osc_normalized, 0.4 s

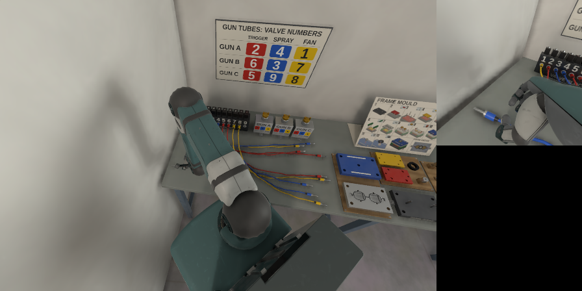R 529 -27 40, 32 37 -87, 77 -64 1, 12, tips 18 28 106, 18 66 108, 7 43 74. Base. Head -37 55. Camera -2 130 953, 46 -34 -82, -60 -80 0

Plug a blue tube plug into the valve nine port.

[0.102, 0.143, -0.180, -0.003, 0.010, 0.082, 0.74, 0.000, 0.000, 0.000, 0.000, 0.000, 0.000, 0.000, 0.000, 0.000, 0.000, 0.000, 0.000, 0.000, 0.000]
